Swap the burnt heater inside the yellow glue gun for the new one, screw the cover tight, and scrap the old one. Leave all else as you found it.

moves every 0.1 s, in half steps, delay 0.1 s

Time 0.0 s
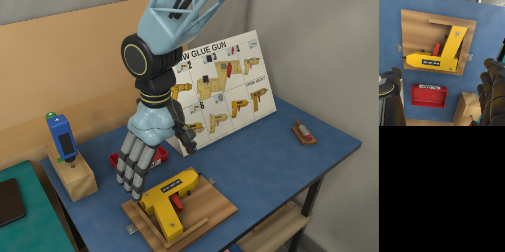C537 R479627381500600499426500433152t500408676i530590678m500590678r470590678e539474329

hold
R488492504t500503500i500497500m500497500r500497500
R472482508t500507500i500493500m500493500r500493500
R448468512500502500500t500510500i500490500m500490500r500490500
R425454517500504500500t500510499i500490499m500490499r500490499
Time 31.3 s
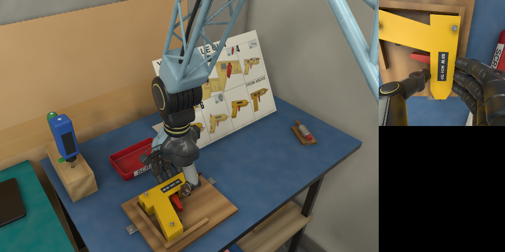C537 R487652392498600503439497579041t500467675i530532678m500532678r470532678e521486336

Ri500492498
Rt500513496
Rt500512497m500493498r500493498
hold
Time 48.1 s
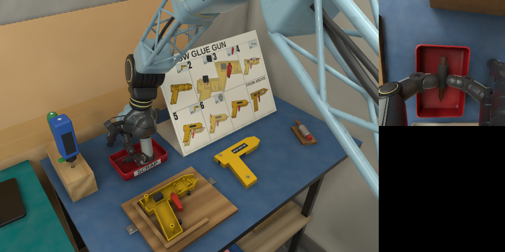C537 R454657421481598492439495579012t500483657i530595676m500518659r470595676e519513357

Rt500497500m500502500
Rt500495500m500504500
Rt500489502i500510495m500507500r500510495
Rt500488502i500517491r500517491
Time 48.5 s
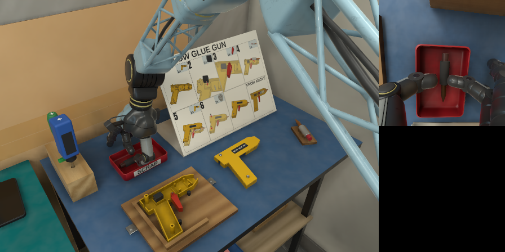C537 R454657421481598492439495579017t500480657i530595676m500521659r470595676e519513357

Rt500488502i500522486r500520488
R500502500500500500500i500518487r500516489
Rt500494501i500512491r500513490
Ri500507494r500509493
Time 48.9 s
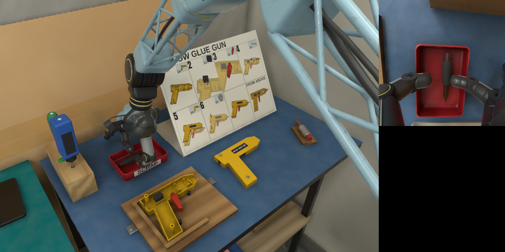C537 R454657421481598492439495579032t500470658i530619662m500526660r470617663e519513357

Rt500497501i500504497
Rt500498501r500502498
Rt500499501r500501499
Rt500500501
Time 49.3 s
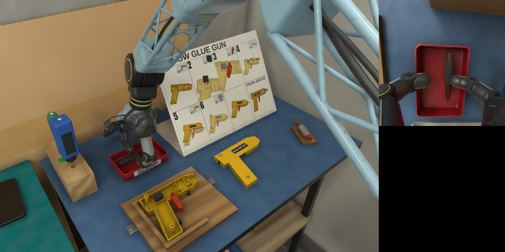C537 R454657421481598491439495579033t500469657i530624657m500526660r470623659e519513357

Rt500501501r500503497
Rt500501502
Rt500501502
Rt500501501
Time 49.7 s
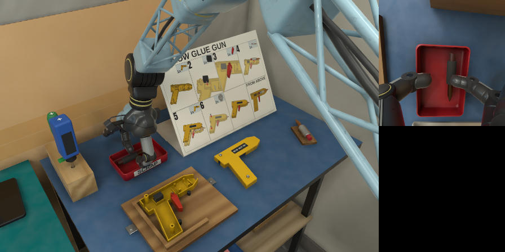C537 R454657421481598491439495579032t500470658i530624657m500526660r470622659e519513357

Rt500502501
hold
hold
Rt500501500
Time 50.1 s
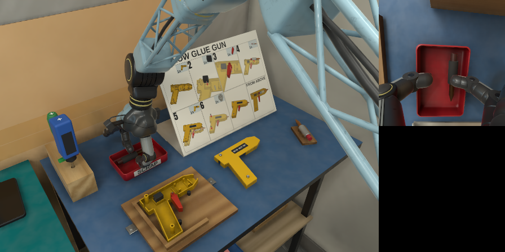C537 R454657421481598491439496579030t500472659i530624657m500526660r470622659e519513357

hold
hold
hold
hold
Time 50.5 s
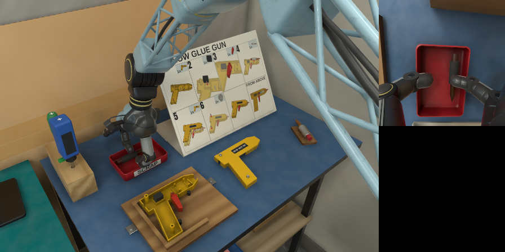C537 R454657421481598491439495579030t500472658i530624657m500526660r470622659e519513357

hold
hold
hold
hold
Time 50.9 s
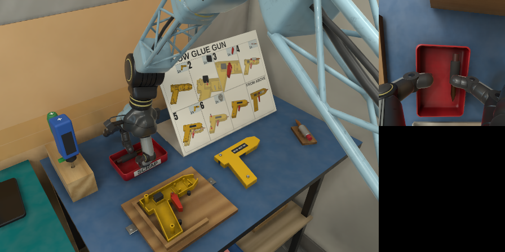C537 R454657421481598491439495579030t500472658i530624657m500526660r470622659e519513357

hold
hold
hold
hold
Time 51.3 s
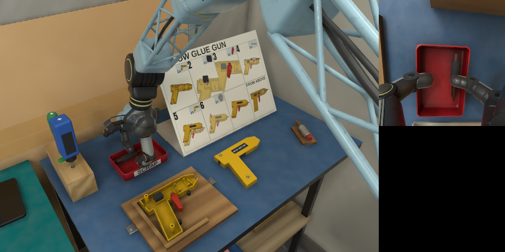C537 R454657421481598491439495579030t500472658i530624657m500526660r470622659e519513357

hold
hold
hold
hold
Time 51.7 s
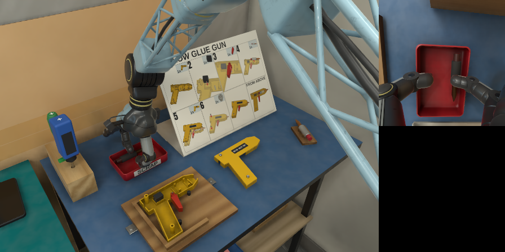C537 R454657421481598491439495579030t500472658i530624657m500526660r470622659e519513357

Rt500499500
hold
hold
R500502500
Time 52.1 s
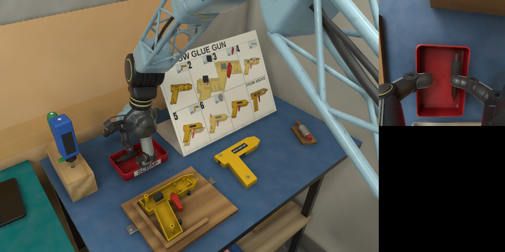C537 R454657421481598491439495579030t500472658i530624657m500526660r470622659e519513357

hold
R500490500
R500468500
R514448492500498500500t500501500m500499500
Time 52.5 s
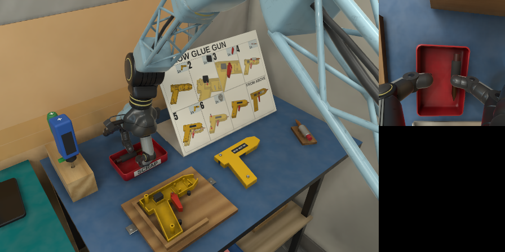C537 R454656421481598491439495579030t500472658i530624657m500526660r470622659e519512357

R540438476500496500500
R565448461502490499500
R582466449501484497500
R592486446500478496500
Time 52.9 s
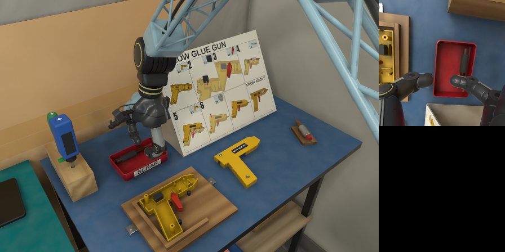C537 R464644415482598492435494576029t500473658i530624657m500525660r470622659e526500352

R597494448502476495500
R603496459502476495500
R604498474502476495500
R606500495502476495500
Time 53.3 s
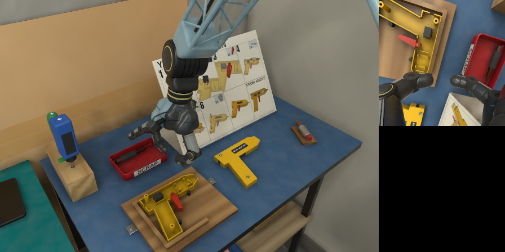C537 R486643405486599491423495563028t500473658i530624657m500525660r470622659e537490347

R608500515503476496500
R606498532503476496500
R602500543503478496500
R596502553502478495500
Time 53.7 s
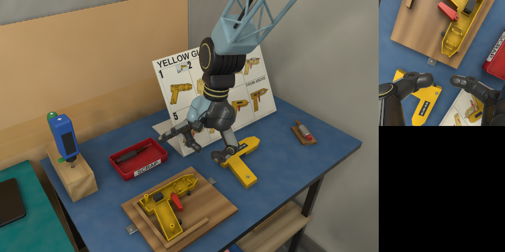C537 R509643409490599492412495548028t500473658i530624657m500525660r470622659e550486347

R592500562503476496500
R589500568503476496500
R589500568504478495500
R586500567505478497500
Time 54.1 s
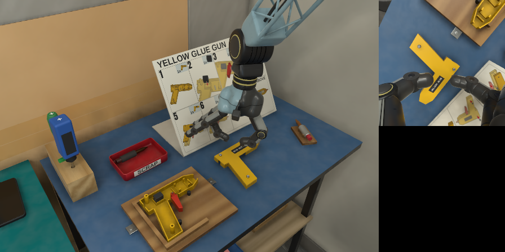C537 R529643422493599492405496531028t500473658i530624657m500525660r470622659e561490352

R586500567505476497500e555526523
R590502565505476497500e555528523
R591502565506478499500
R592500557506478499500
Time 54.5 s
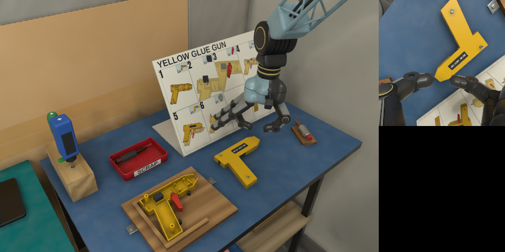C537 R548643436496600494401497514028t500473658i530624657m500525660r470622659e572496357

R597500554505476497500
R600500546505476497500
R602500538506478499500
R605506530504480500500
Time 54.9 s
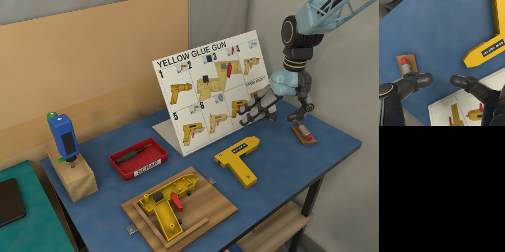C537 R569643447497600497400497496028t500473658i530624657m500525660r470622659e584501360

R603514527504482500500
R584528521504488498500
R552536513502494499500
R522532507
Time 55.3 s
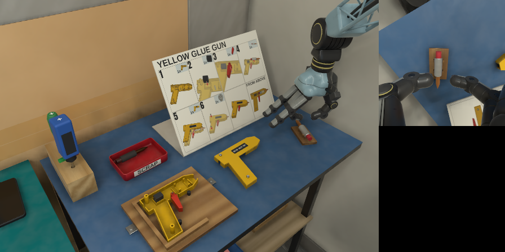C537 R588647453498600499401497484028t500473658i530624657m500525660r470622659e596507361

R507518501502500499500
hold
hold
hold
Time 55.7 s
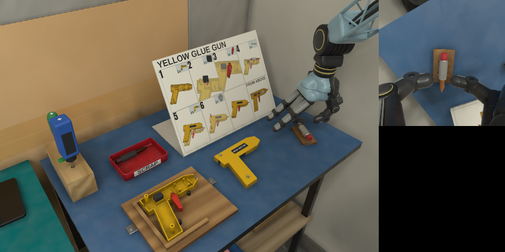C537 R590650453498600499401498484028t500473658i530624657m500525660r470622659e598510362

R496516502
R492530502
R492538502
R496532502502498499500
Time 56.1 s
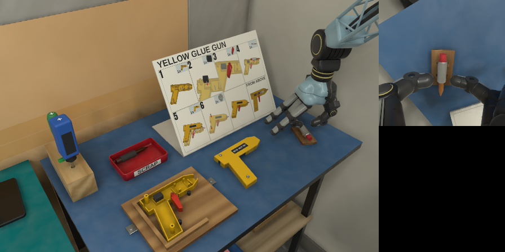C537 R589655453498600499401498484028t500473658i530624657m500525660r470622659e597512364

R500524500
R500516500
hold
hold
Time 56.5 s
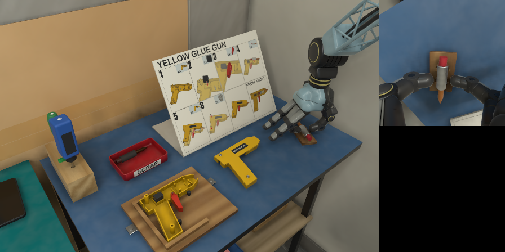C537 R589660454498600500402498483028t500473658i530624657m500525660r470622659e597515366

Rt500501500m500499501r500502498
R500500500t500504500m500496501
Rm500495500
Rt500504500m500495500r500503497
Rt500504500m500495500
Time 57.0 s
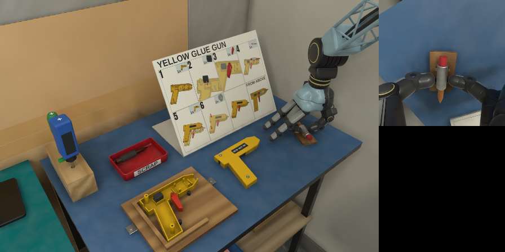C537 R589660454498600500402498483022t500476658i530624657m500521660r470621660e597515366

Rm500495500
Rt500503500m500495500
Rt500504500m500499500
Rt500504500m500501500
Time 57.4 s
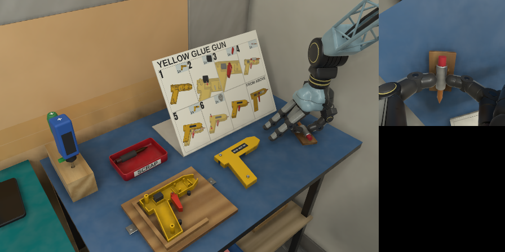C537 R589660454498600500402498483014t500479658i530624657m500516661r470621661e597515366

Rt500500499m500497499
Rt500501498i500498502m500493497r500502498
Ri500495504r500499501
Rt500502498i500494505m500494497r500497502
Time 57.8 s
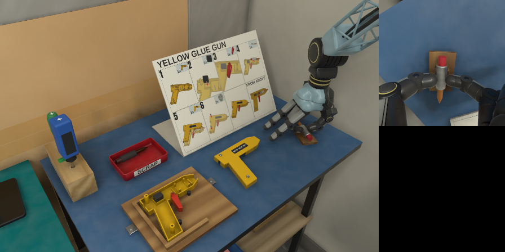C537 R589660454498600500402498483012t500480658i530624658m500515660r470620661e597515366

Rt500503498i500494505m500494497r500497502
Rt500504498i500492506m500493497r500496503
Ri500492506r500492506
Rt500505498i500492506m500492496
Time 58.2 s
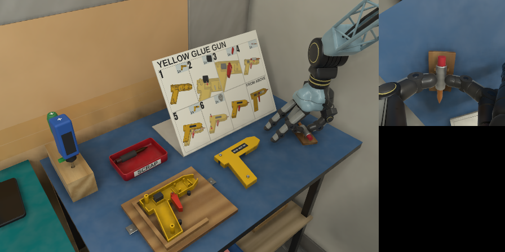C537 R589660454498600500402498483012t500479658i530615665m500515660r470616665e597515366

Ri500492505r500492505
R499490498
R499480498i500495503r500495503
R500476500i500494503r500494504
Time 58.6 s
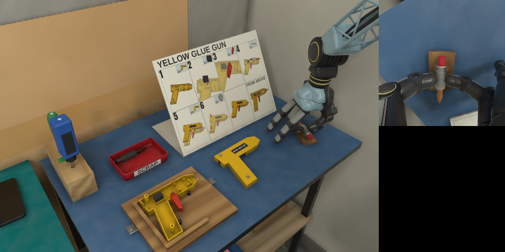C537 R589658454498600500402498483012t500480658i530606671m500515660r470606671e597515365

R497476499
R487468493498504501500
R473460483500506500500i500495502r500500499
R444464467500514500500
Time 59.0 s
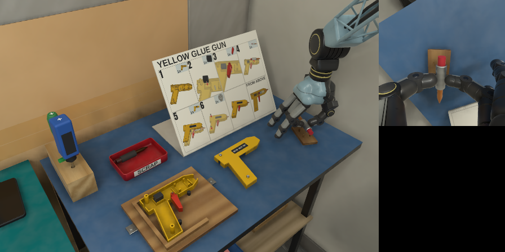C537 R587652453498600500401498485012t500480658i530600674m500515660r470601674e597511363

R419476450498524501500i500495502r500500499
R406486444498528501500r500496502
R404490443499530503500r500494503
R404492443499532503500
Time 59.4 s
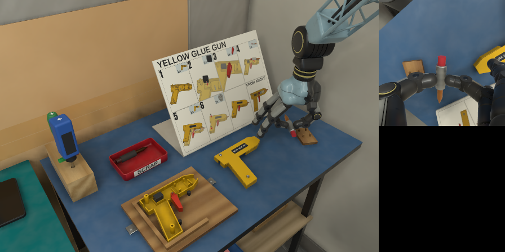C537 R570647442497600500400497502012t500480658i530595676m500515660r470599674e587501359

R403494441499532503500
R403494441499532503500
R403494441499532503500
R404494443501530502500
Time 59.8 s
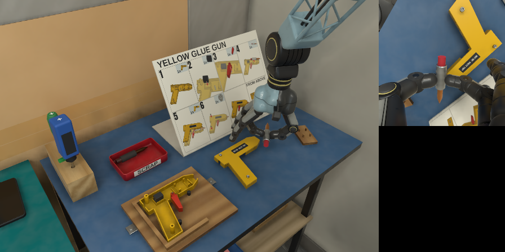C537 R549646430496600502404496527012t500480658i530595676m500515660r470596676e573492354

R401494442501530502500
R401492442499532503500
R403494441498532501500
R404494443498530501500
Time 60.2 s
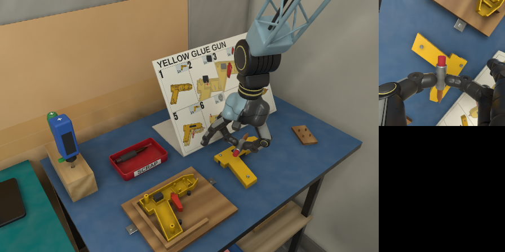C537 R528645417495600503413495549012t500480658i530595676m500515660r470596676e557486348

R403494441501530502500
R404494443501530502500
R403496441501530502500
R404504443501528502500
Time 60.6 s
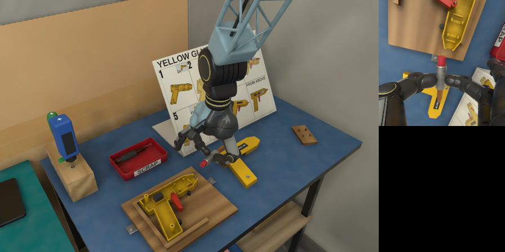C537 R507644405496600504427494568012t500480658i530595676m500515660r470596676e541482340

R413512447501524502500
R438528461500516500500
R466538479500508500500
R487526493
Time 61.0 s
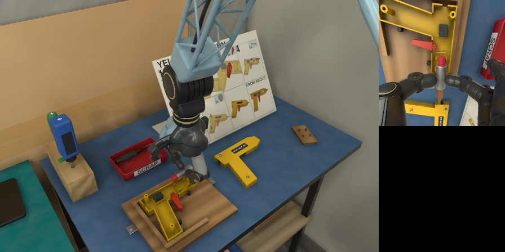C537 R491648395496600506438493578012t500480658i530595676m500515660r470596676e526482334

hold
R500498500
hold
R503502501
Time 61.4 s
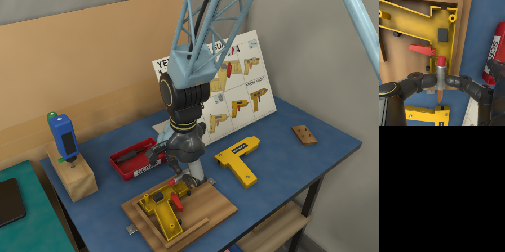C537 R490650395496600506439493579012t500480658i530595676m500515660r470596676e523484335

R501512502
R500520500500502500500
R498524501
R500520500
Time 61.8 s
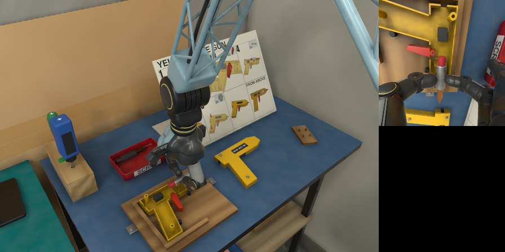C537 R490653395496600506439493579012t500480658i530595676m500515660r470596676e523486337

R500518500
R500516500
R500510500
hold
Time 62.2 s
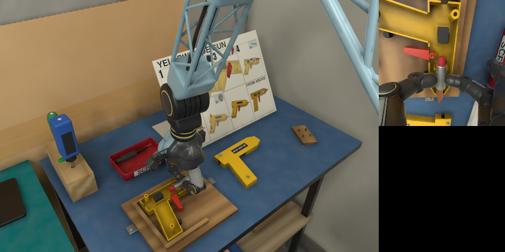C537 R490657395496600506439493579012t500480658i530595676m500515660r470596676e521489339

hold
hold
R499504498
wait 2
Rt500504499m500493497r500499500
Rt500501499m500498499
Rt500499500m500501500r500501500
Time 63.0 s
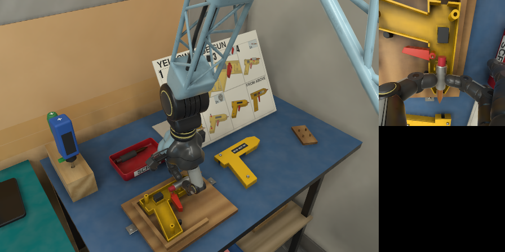C537 R490657395496600506439493579012t500480658i530595676m500515660r470595676e521489339

Rr500501500
Rt500498500m500501500
Rm500501500
Rt500496501m500503500
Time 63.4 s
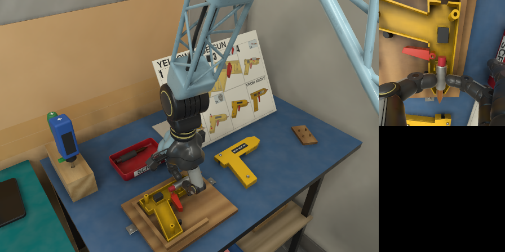C537 R490657395496600506439493579014t500479657i530595676m500516660r470596676e521489339

Rt500492502i500510495m500507500r500509495
Rt500492502i500519489m500506500r500517490
Rt500492502i500520488r500519489
Rt500493502i500518488r500518488
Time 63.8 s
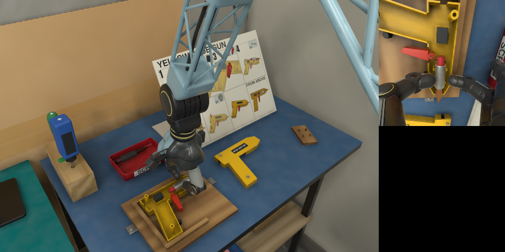C537 R490657395496600506439493579023t500476657i530604672m500522660r470604672e521489339

Ri500512491r500512491
Rt500495503i500508494r500507494
R502504499t500497503r500504496
R502502499i500502498
